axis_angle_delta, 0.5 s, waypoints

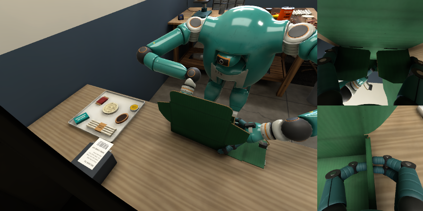R 562 -112 31, 72 -2 -69, -3 -100 0, 5, tips 0 -11 125, 12 11 128, -12 11 128. L 515 105 22, -1 -77 -64, 100 -2 0, 126, tips 0 93 133, 12 -77 145, -12 -87 138. Base. Camera 977 113 576, -59 -44 -67, -54 84 -8

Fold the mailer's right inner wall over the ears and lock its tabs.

right position: 0.0 -0.4 0.3; rotation: 0.87 -0.46 -0.16 0.1; gripper: 0.0; thumb: 0.0 1.4 -0.6; index: 0.0 -1.6 -0.7; middle: 0.0 -1.7 -0.7
left position: 0.0 -0.1 0.0; thumb: 0.0 -0.3 0.3; index: 0.0 0.3 0.2; middle: 0.0 0.2 0.1
base: 0.0 0.0 0.0
